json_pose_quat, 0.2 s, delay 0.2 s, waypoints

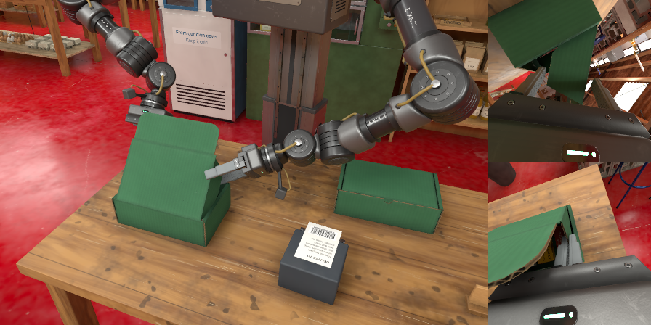R 507 -135 143, 65 16 -74, 20 -98 -4, 2. L 473 90 140, 53 -76 -37, 72 18 67, 88. Base. Camera 1038 535 665, -69 -45 -56, -55 83 1
{"right": {"position": [0.507, -0.135, 0.143], "rotation": [0.053, -0.929, -0.088, -0.354], "gripper": 0.002}, "left": {"position": [0.473, 0.090, 0.140], "rotation": [0.558, 0.639, 0.527, -0.043], "gripper": 0.088}, "base": [0.000, 0.000, 0.000]}

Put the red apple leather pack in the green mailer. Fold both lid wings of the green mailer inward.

{"right": {"position": [0.507, -0.135, 0.142], "rotation": [0.052, -0.931, -0.087, -0.351], "gripper": 0.000}, "left": {"position": [0.483, 0.075, 0.133], "rotation": [0.559, 0.638, 0.529, -0.039], "gripper": 0.063}}
